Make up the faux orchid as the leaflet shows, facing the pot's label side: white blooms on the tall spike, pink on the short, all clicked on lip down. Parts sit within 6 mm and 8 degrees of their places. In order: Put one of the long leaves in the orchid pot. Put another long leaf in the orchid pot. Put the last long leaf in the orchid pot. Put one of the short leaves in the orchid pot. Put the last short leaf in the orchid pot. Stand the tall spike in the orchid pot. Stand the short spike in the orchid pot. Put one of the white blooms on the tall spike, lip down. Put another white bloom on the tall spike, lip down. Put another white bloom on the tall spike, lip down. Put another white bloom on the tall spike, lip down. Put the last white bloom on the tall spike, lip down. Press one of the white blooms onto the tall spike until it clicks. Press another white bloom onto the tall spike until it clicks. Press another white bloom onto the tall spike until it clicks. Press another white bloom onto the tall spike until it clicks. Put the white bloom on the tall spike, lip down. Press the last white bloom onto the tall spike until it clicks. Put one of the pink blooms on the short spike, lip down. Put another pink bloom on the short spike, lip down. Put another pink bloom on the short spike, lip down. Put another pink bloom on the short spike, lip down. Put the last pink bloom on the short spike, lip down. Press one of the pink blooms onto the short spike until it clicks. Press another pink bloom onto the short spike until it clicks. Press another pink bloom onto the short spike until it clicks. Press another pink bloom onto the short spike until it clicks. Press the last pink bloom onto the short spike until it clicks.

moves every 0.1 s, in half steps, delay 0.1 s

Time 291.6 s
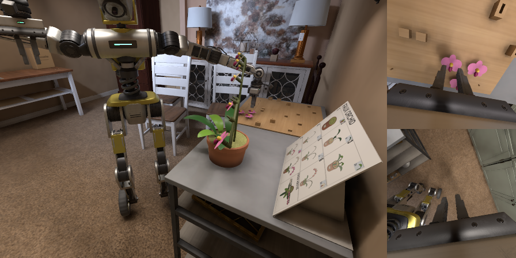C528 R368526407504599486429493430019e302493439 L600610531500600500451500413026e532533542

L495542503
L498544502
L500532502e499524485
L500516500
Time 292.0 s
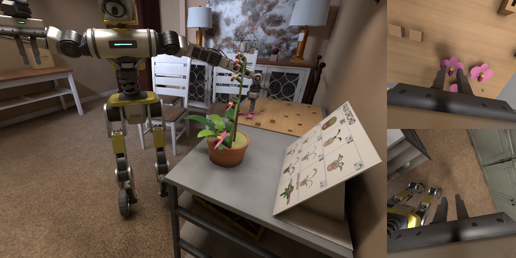C528 R368526407504599486429493430019e302493439 L599618531500600500451500413026e533537539

hold
L500502500
L500502500500500500474
hold
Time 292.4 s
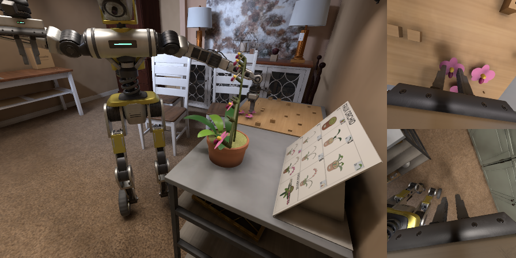C528 R368526407504599486429493430019e302493439 L599618531500600500451500413017e532538539

hold
hold
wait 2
L498480502
L492454500
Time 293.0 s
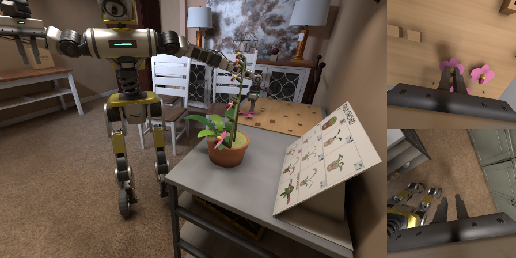C528 R368526407504599486429493430019e302493439 L599618531500600500451500413010e532537540

L473432492498498498500
L450420485e451468573
L433418481498496500500e441474573
L424422475498496500500e441478563
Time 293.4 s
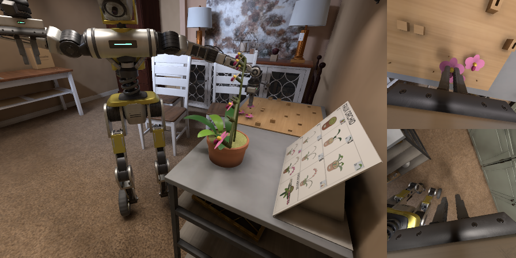C528 R368526407504599486429493430019e302493439 L592603529502600499452500413010e523530554

L419428468498496502500e445478551
L418430463e452482540
L419434457498496502500e458488532
L420434453498496502500e464490525
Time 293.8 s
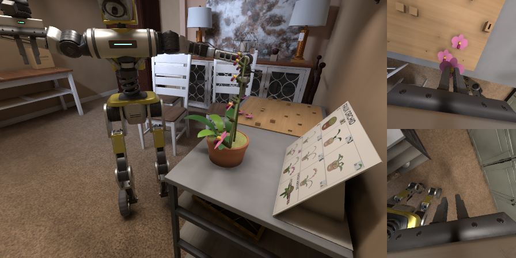C528 R368526407504599486429493430019e302493439 L575588522502600498454500411010e512526563

L421436450498496502500e474492517
L424438444498496502500
L428440439496496499500
L429442435496494499500
